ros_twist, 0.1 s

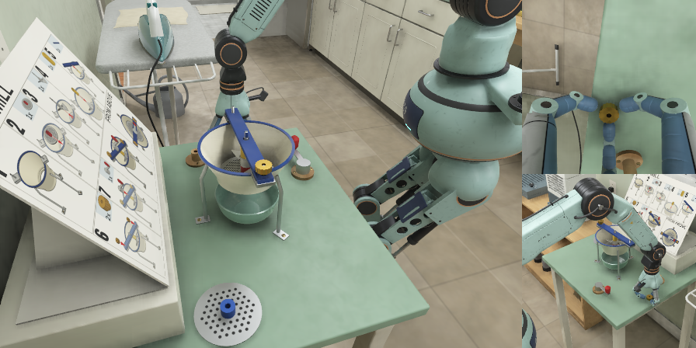R 535 112 743, -1 0 -100, -8 100 0, 34, tips 0 -26 132, 21 12 132, -21 13 132. Camera 392 900 1263, 7 -78 -62, -99 -10 2

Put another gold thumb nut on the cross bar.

twist: {linear: {x: 0.000, y: 0.000, z: 0.000}, angular: {x: 0.00, y: 0.00, z: 0.00}}
gripper: {position: 0.028}
thumb: {thumb_x: 0.000, thumb_y: 0.000, thumb_z: 0.000}
index: {index_x: 0.012, index_y: 0.010, index_z: -0.005}
middle: {middle_x: -0.011, middle_y: 0.000, middle_z: -0.005}
